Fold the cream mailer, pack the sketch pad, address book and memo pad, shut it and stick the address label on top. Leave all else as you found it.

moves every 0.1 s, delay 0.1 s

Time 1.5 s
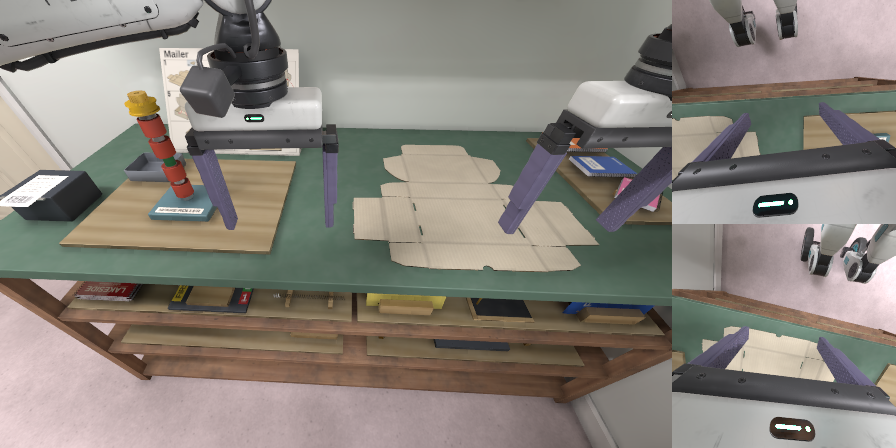C544 R577567314500600500400500497128e623501255 L482570319500600500400500497128e414513289

hold
R500498500 L500498500
R500492500e500492500 L500492500e500492500
R500484500e500483500 L500483500e500483500
R500477500e500478500 L500477500e500478500
R500474500e499477500 L500474500e501477500
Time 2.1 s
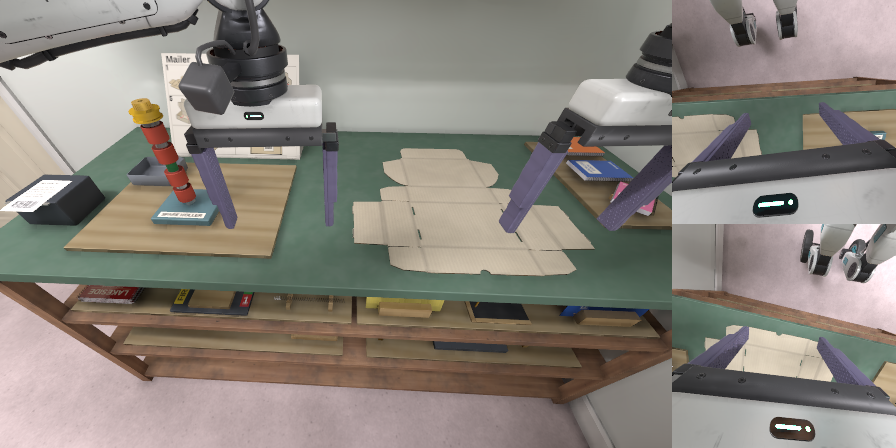C544 R577566314500600500400500497128e623502255 L482569319500600500400500497128e414514289

R500475500e499478500 L500475500e501477499
R500479500e500480500 L500479500e500480500
R500481500e500480500 L500482500e500481500
R500482500e500480500 L500482500e500481500
R500481500e500480500 L500481500e500480500
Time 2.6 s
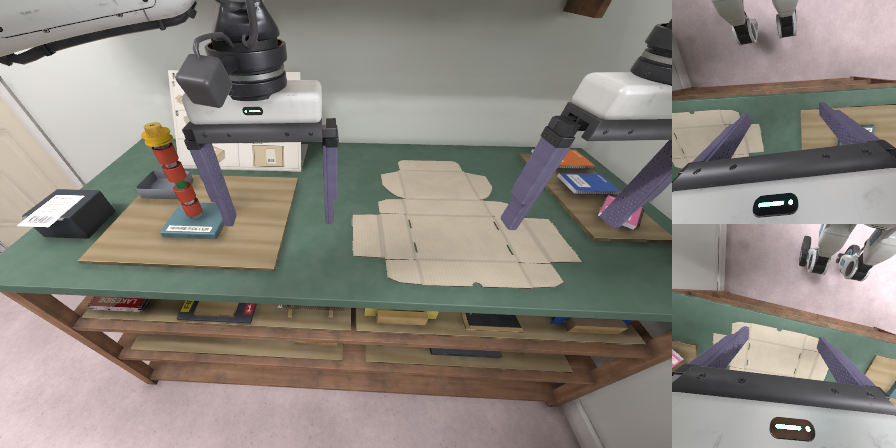C544 R577565314500600500400500497128e623501255 L482568319500600500400500497128e414513289

R500483500e501481500 L500482500e499481500
R500488500e501484501 L500488500e499484501
hold
hold
hold
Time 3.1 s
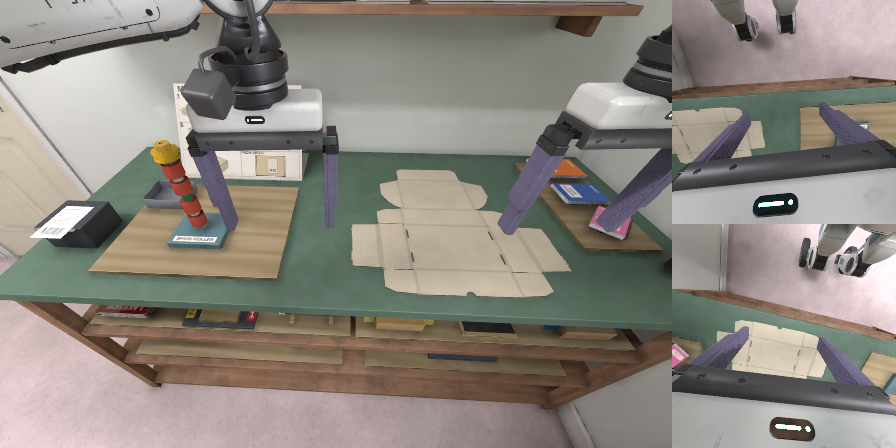C544 R577567314500600500400500497128e623501255 L482570319500600500400500497128e414513289

L500498500
hold
hold
hold
R501500502501499500500
R503501504503497501500e502500496
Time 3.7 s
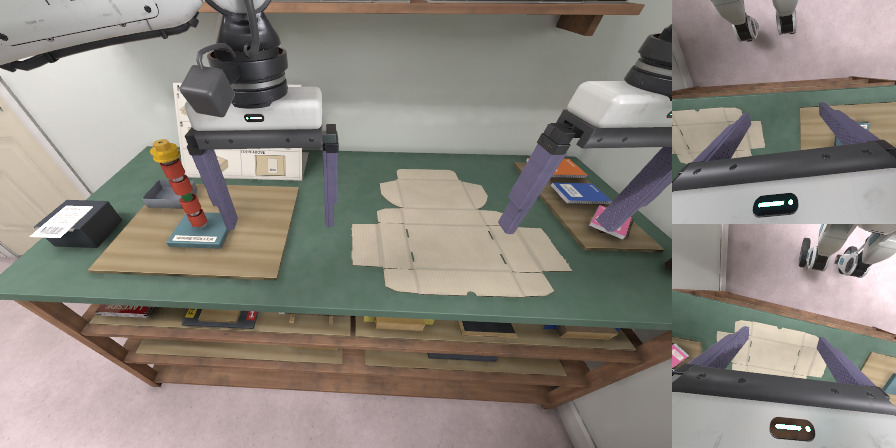C544 R577567314500600500400500496128e623501255 L482570319500600500400500497128e414513289

R504502506504496501500e503500493
R505502507505495501500e504500492
R506503509506493501500e505501490
R507503511508492501500e506502488
R508503512509491501500e507503486
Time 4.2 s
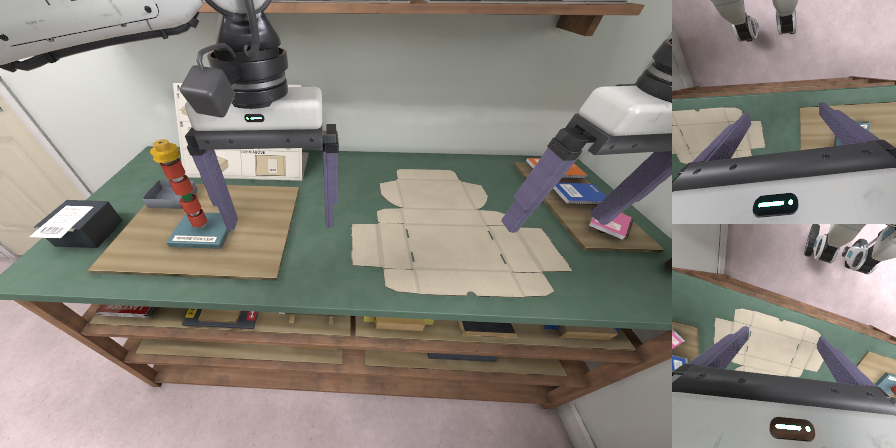C544 R579568318497600509401499486128e625502251 L482570319500600500400500497128e414513289

R509503513511489501500e507503485
R508504515512487500500e508505484
R507503515513486500500e508507484
R506503516514484499500e509508483
R505502517516482499500e509510482
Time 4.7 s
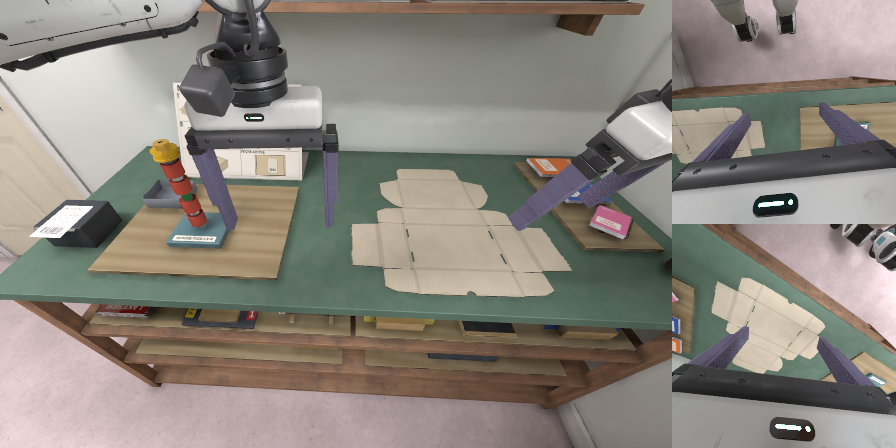C544 R584570326492595530407503463128e629504243 L482570319500600500400500497128e414513289

R502501517517481498500e509511482
R498500516518479497500e509514483
R494499516520477496500e509516484
R489499517522475494500e509518486
R484499517525472490500e508519489
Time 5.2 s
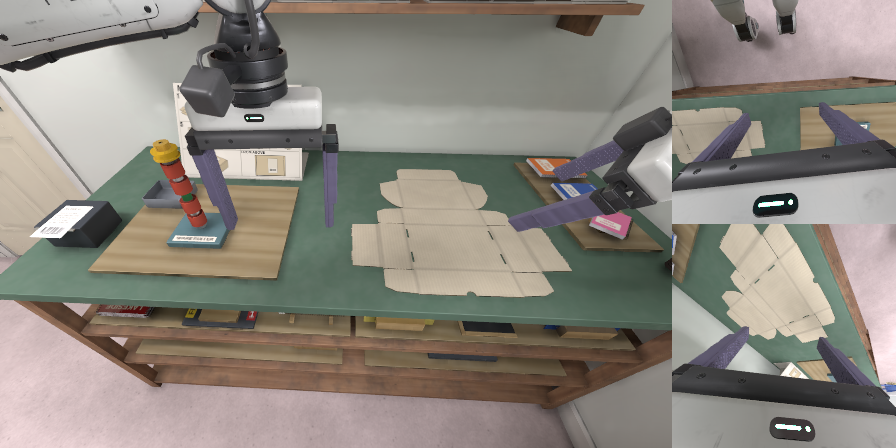C544 R583570335479581555430527434128e634511234 L482570319500600500400500497128e414513289

R479499516528470486500e507519491
R474495515532468483500e506520494
R472487514536469481500
R473475514539472481500e506522495
R476463514540476483500e505524498
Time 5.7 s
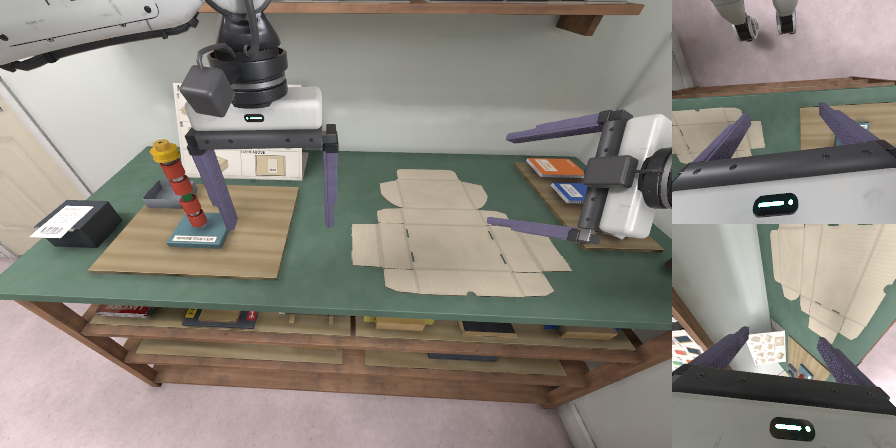C544 R570566344460549577487580442128e638522230 L482570319500600500400500497128e414513289

R479454512540481484500e504524500
R478449507540483485500e503524503
R474450500540483484500e502525507
R469454492541484483500e501524512
R463461484541483482500e500525515
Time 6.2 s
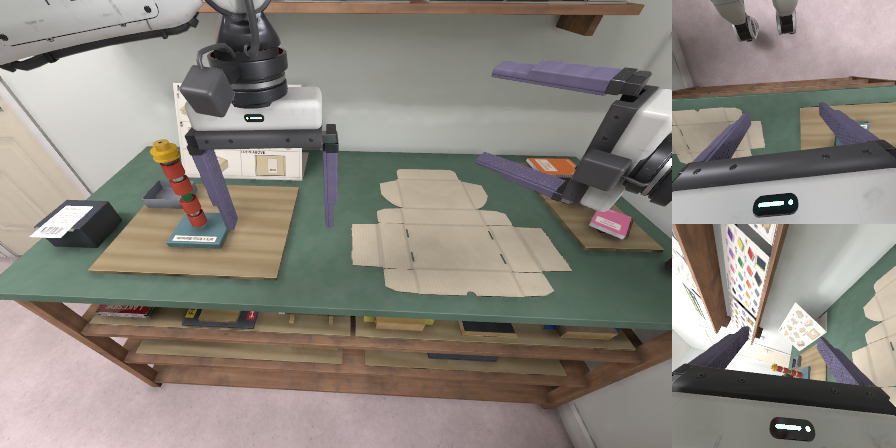C544 R556541347438503579526595517128e639535231 L482570319500600500400500497128e414513289

R458470476540482481500e498521518 Le500500500
R454480468539481479500
R449487460543479477500
R452501458540479477500e494511525
R457514457537479477500e494505524
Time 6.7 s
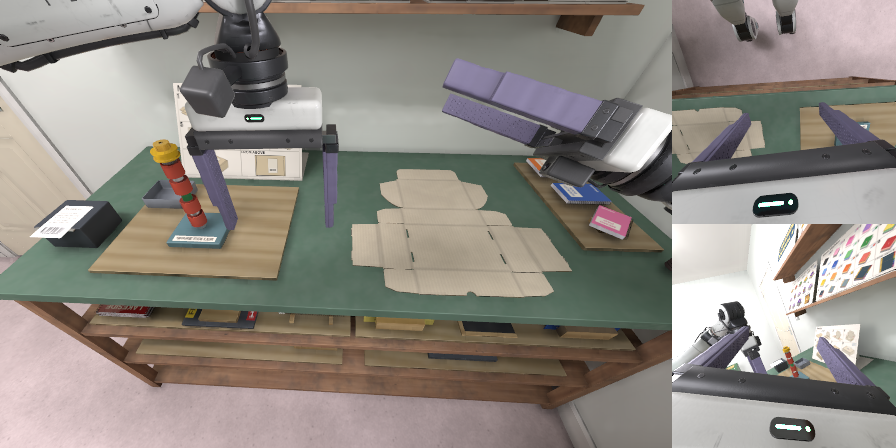C544 R532529330412484544534540585128e638546241 L482570319500600500400500497128e414513289

R461523458537479476500e493503525
R467533461536479476500e491500527
R474541465534479475500e491497525
R483546471533479474500e491494524
R491550478531479474500e490488525
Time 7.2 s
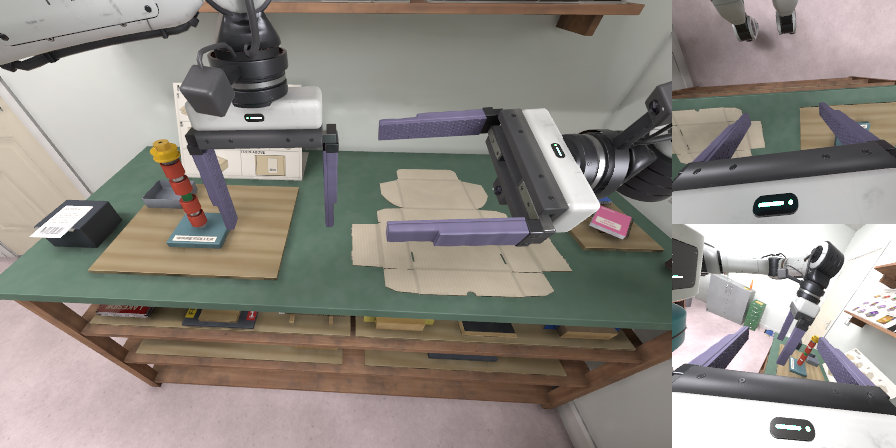C544 R513546309401513502497466594128e634547254 L482570319500600500400500497128e414514289

R500552486529480473500e490486523
R508551494528481473500e490488520
R516548500526482473500e490486519
R522544507524483473500e489482517
R527538514522485474500e490483515
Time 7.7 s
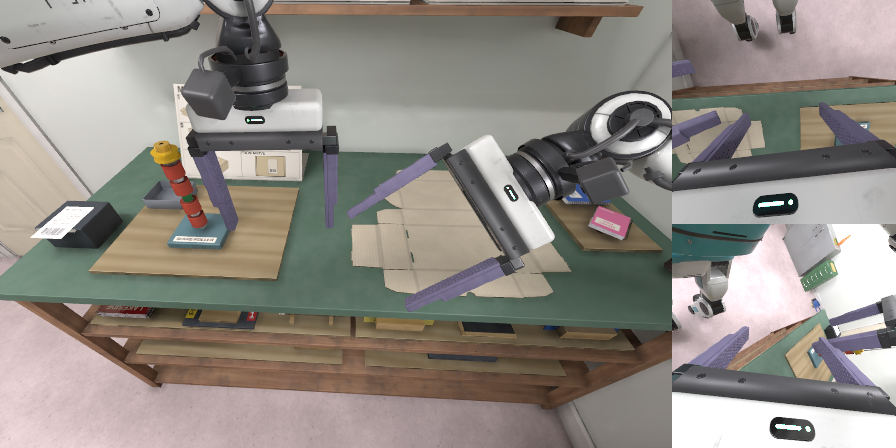C544 R517574304423563488442440555128e628541266 L482570319500600500400500497128e414513289

R531531518521486474500e490482513
R533525520519487475500e491483511
R534518521516488476500e491484510
R533512522514490478500e491481508
R532507522513491479500e493483506
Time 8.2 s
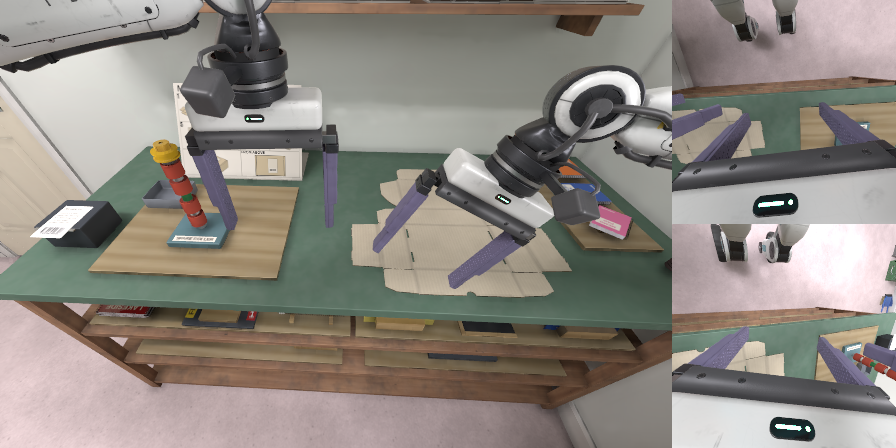C544 R534588315462593501409462516128e623531273 L482570319500600500400500497128e414513289

R530503521512492481500e493486505
R527500519510494484500e493487504
R523497516508495486500
R519496513506496488500
R515497511505498491500
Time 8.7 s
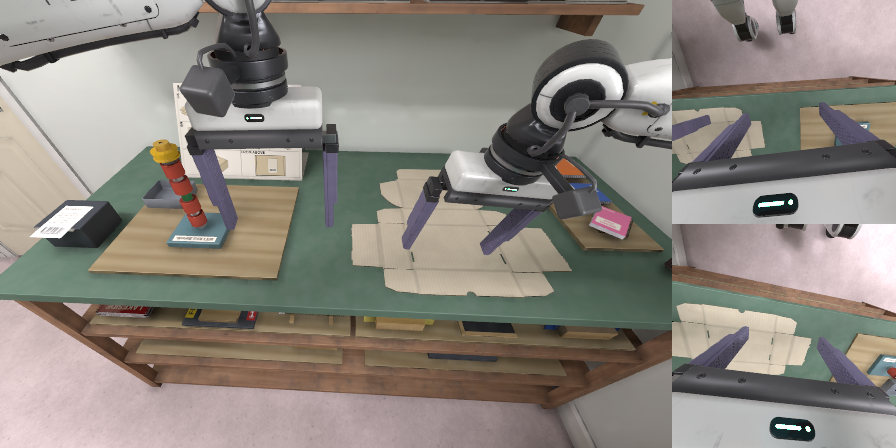C544 R549588325491598516400492499128e620524275 L482570319500600500400500497128e414513289

R511498508504499494500
R506498504502499496500
hold
hold
hold
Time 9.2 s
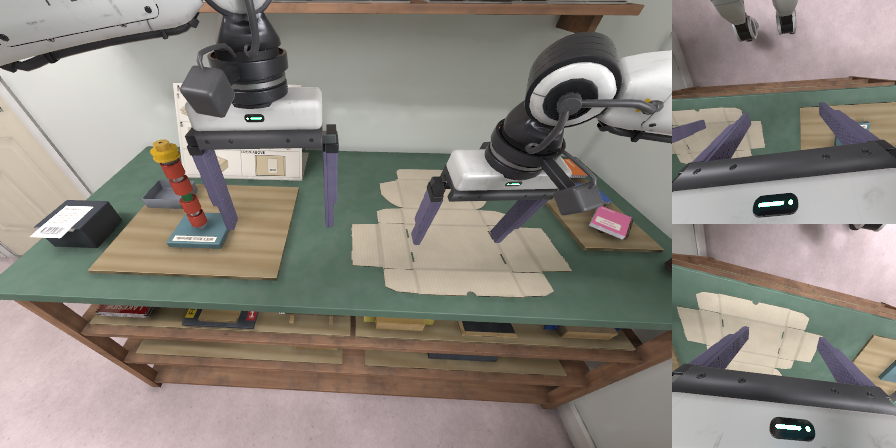C544 R553587328499598521400500497128e619522276 L482570319500600500400500497128e414513289

hold
B499500496
B498500488
B497500478
R502500499 B496500469
L501500500 B494500460
B493500452
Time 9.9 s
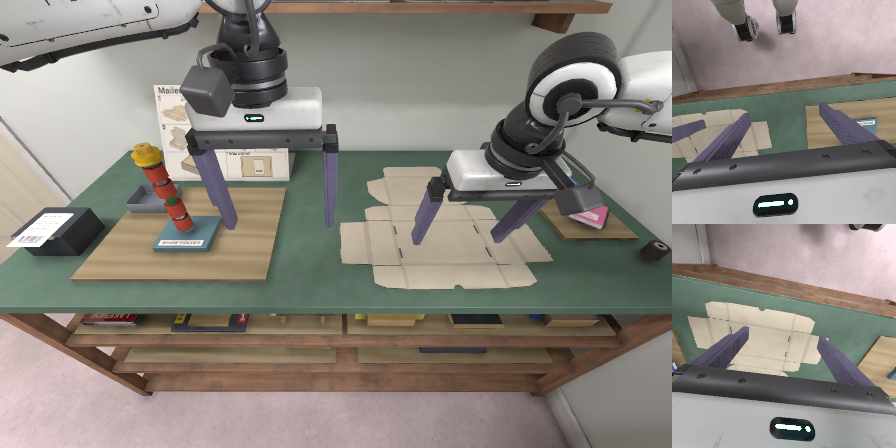C544 R554587328499598521400500497128e619522276 L482570319500600500400500497128e414513289

B492501445
L501500500 B491501438
R500500500 B490501432
B489500428
B488500425
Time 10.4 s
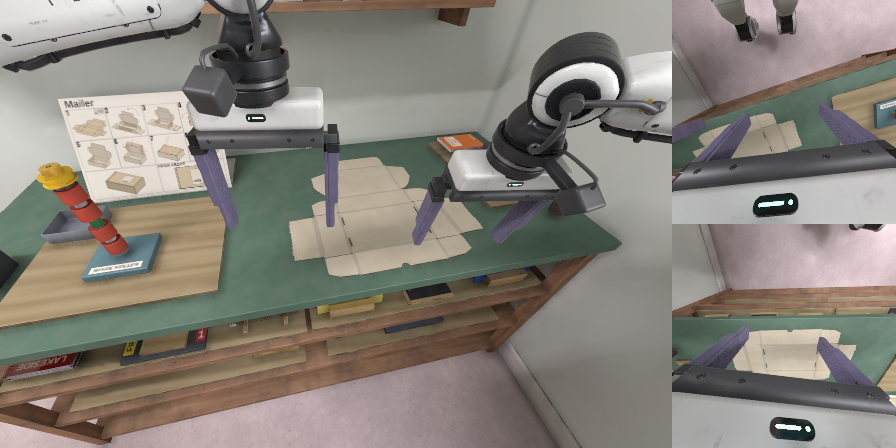C544 R554587328499598521400500497128e619522275 L482570319500600500400500497128e414513289

B488501422
B488501420
R500500500 L500500500 B489501420
B489501421
B489501423
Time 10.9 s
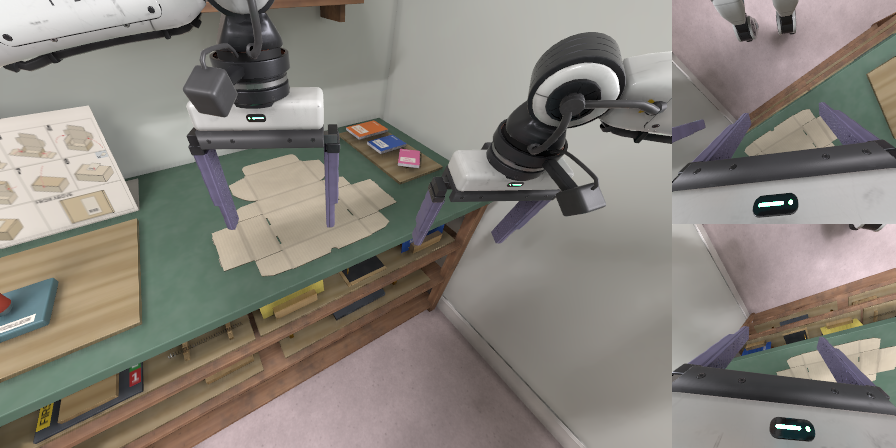C544 R554587328499598521400500497128e619522276 L482570319500600500400500497128e414513289

B489501426
B489501431
B490500436
B491500442
B493500448
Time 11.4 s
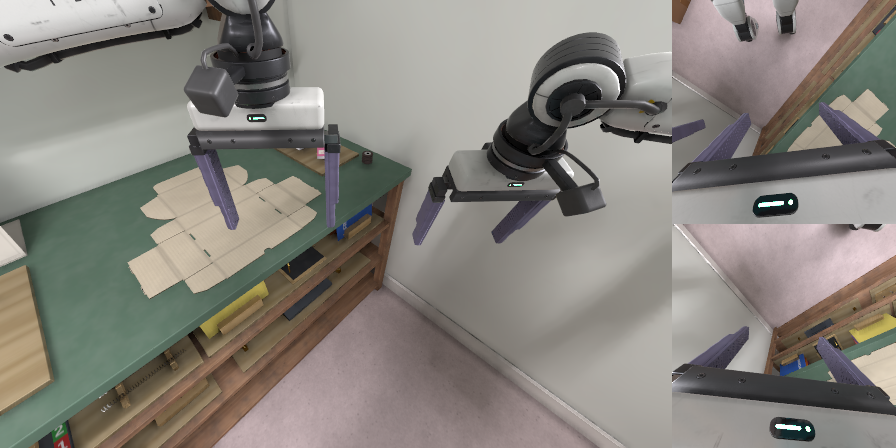C544 R554587328499598521400500497128e619522276 L482570319500600500400500497128e415513290

R499500500 L499500500 B494501456
B495501465
B496500474
L499500500 B497500483
R499500501 L499500500 B499500492
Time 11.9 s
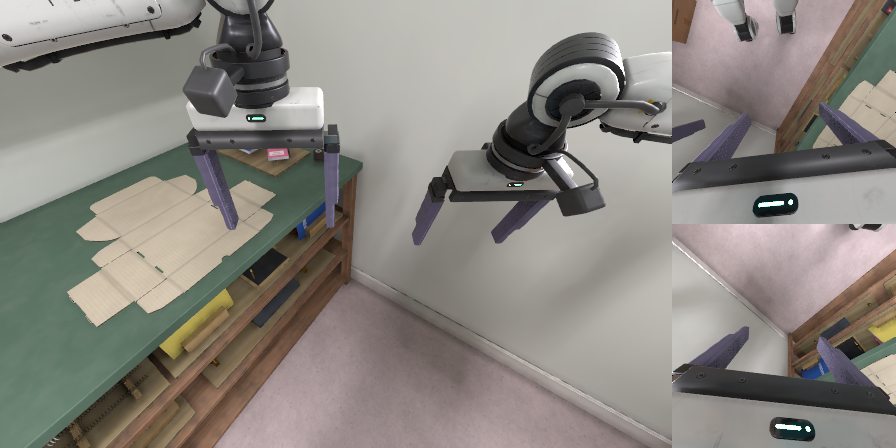C544 R554587328499598521400500497128e619522276 L482570319500600500400500497128e414513290

B504500499
B513500501
B524500500
B534500500
B543500500
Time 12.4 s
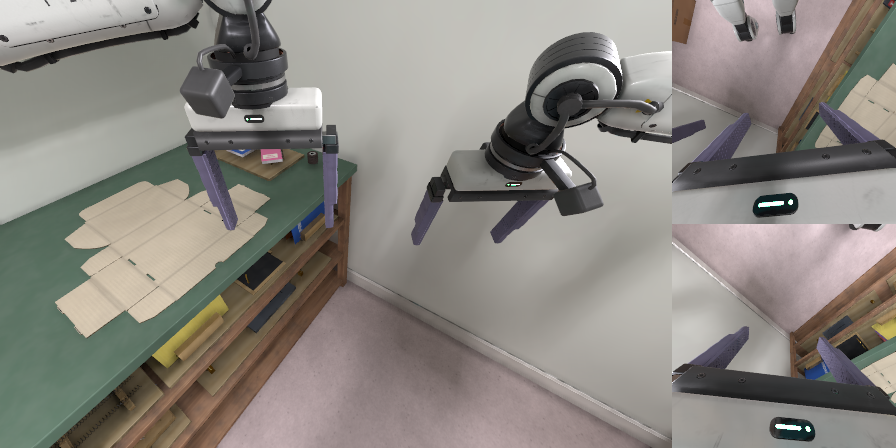C544 R553587328499598521400500497128e619522278 L482570319500600500400500497128e414513292

B551500500
B557500500
B561500501
B564500501
B566500500
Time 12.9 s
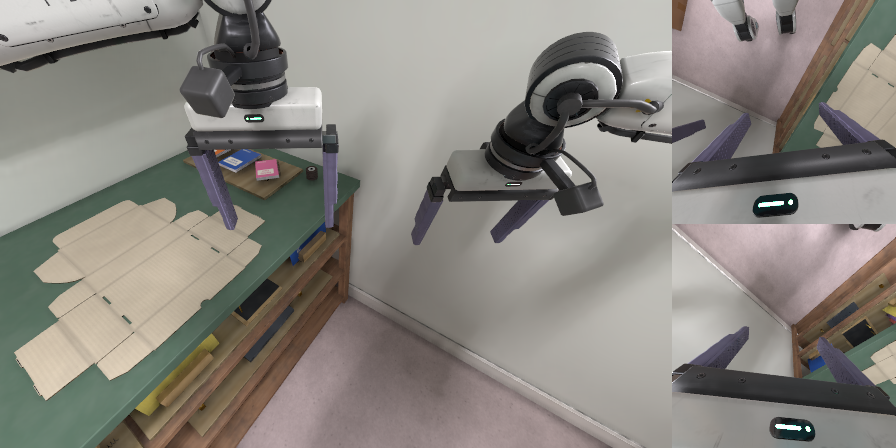C544 R553587328499598521400500497128e619522276 L482570319500600500400500497128e414513289

B566500500
B563500500
B559500501
B554500501
B547500500
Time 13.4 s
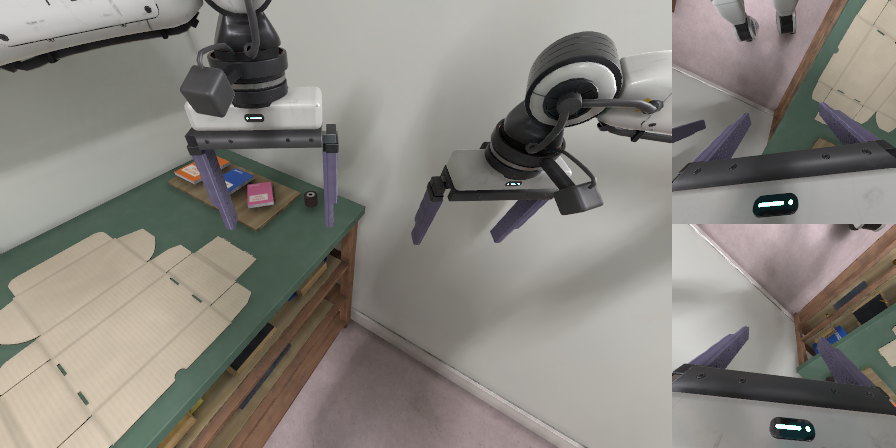C544 R553587328499598520400500497128e619522276 L482570319500600500400500497128e414513289

B538500500
B529500500
B519500500
B508500500
B501500504
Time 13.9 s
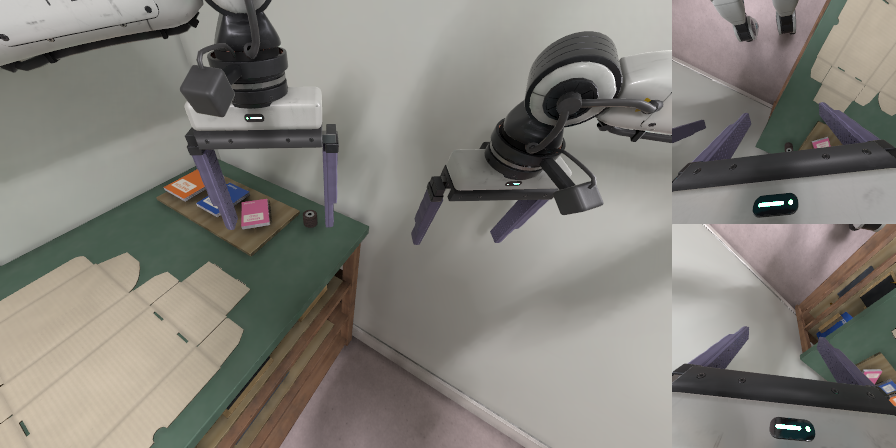C544 R553587328499598520400500497128e619522276 L482570319500600500400500497128e414513289

B499500512
B500500523
B501500533
B501500542
R499500500 L499500500 B500500551
